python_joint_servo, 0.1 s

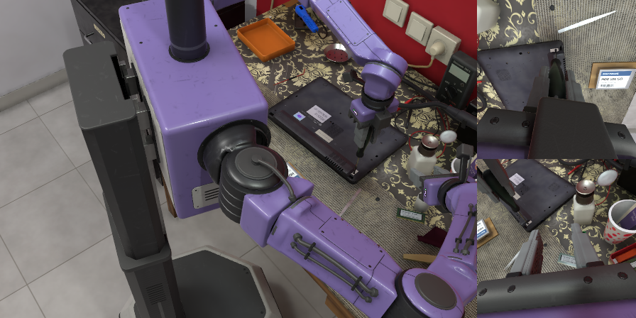R joints 84 67 73 103 -28 -42 112, 512 -168 178, 20 79 -58, 97 -24 0, 42. L joints 91 16 77 95 63 92 145, 446 -20 164, -1 -1 -100, -100 -5 1, 23. Torso joints 785. Base. Camera -107 -685 1096, 21 59 -78, 94 -34 -1
right.servo_j([1.466, 1.164, 1.267, 1.796, -0.481, -0.725, 1.963])
right.gripper.move(0.042)
left.servo_j([1.586, 0.274, 1.344, 1.657, 1.099, 1.599, 2.529])
left.gripper.move(0.023)
torso.move(0.785)
base.move(0.000, 0.000, 0.000)

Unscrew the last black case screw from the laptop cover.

right.servo_j([1.466, 1.163, 1.267, 1.795, -0.481, -0.725, 1.963])
left.servo_j([1.646, 0.274, 1.283, 1.686, 1.170, 1.535, 1.853])
left.gripper.move(0.000)
